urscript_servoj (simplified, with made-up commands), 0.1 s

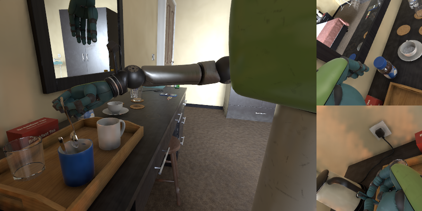R joints 56 -4 -85 75 109 -30 30, 352 333 206, -75 60 -28, 66 73 -18, 0, tips 17 35 107, 19 53 107, 7 44 68, -10 41 61, -21 40 55. L joints 77 49 -57 108 57 -94 53, 577 231 378, 0 0 -100, -100 -7 0, 96, tips 15 12 123, 21 -106 124, 4 -106 125, -13 -107 122, -28 -104 102. Camera -56 310 324, 84 -46 -28, -48 -88 3
right: servoj([0.9846, -0.0626, -1.4775, 1.3010, 1.9027, -0.5223, 0.5302])
right: rq_move(255)
right: set_thumb([0.017, 0.035, 0.107])
right: set_index([0.019, 0.053, 0.107])
right: set_middle([0.007, 0.044, 0.068])
right: set_ring([-0.010, 0.041, 0.061])
right: set_little([-0.021, 0.040, 0.055])
left: servoj([1.3449, 0.8520, -0.9962, 1.8851, 0.9953, -1.6344, 0.9201])
left: rq_move(0)
left: set_thumb([0.015, 0.012, 0.123])
left: set_index([0.021, -0.106, 0.124])
left: set_middle([0.004, -0.106, 0.125])
left: set_ring([-0.013, -0.107, 0.122])
left: set_little([-0.028, -0.104, 0.102])

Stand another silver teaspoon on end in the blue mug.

right: servoj([0.9243, -0.0751, -1.4548, 1.2253, 1.9403, -0.5539, 0.4081])
right: rq_move(254)
right: set_thumb([0.017, 0.039, 0.104])
right: set_index([0.020, 0.050, 0.106])
right: set_little([-0.021, 0.040, 0.056])
